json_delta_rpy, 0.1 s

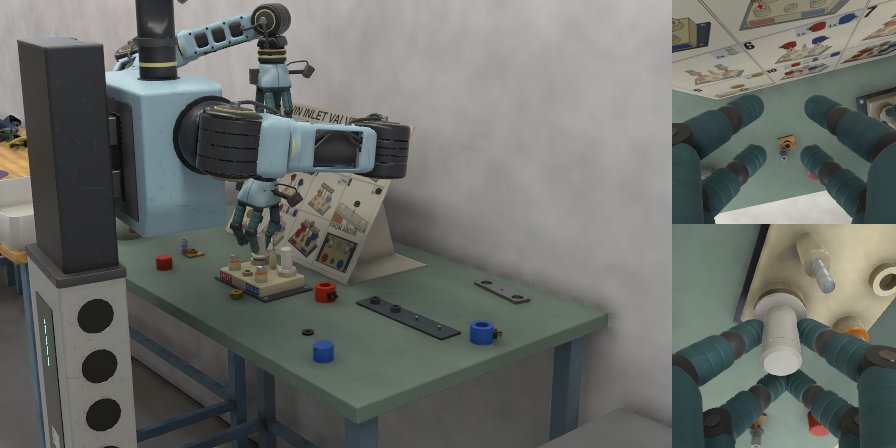R 267 123 843, -12 16 -98, -86 -50 3, 15, tips 19 -18 131, 19 14 132, -19 7 130, -19 -4 130. L 401 284 1033, 0 0 -100, -17 -99 0, 24, tips 19 20 131, 19 -20 131, -19 -19 131, -19 19 131. Base. Camera -462 -1439 1354, 49 83 -27, 86 -51 -1

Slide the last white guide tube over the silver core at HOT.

{"right": {"position": {"x": -0.2, "y": 0.3, "z": -2.0}, "grip": 0.00}}
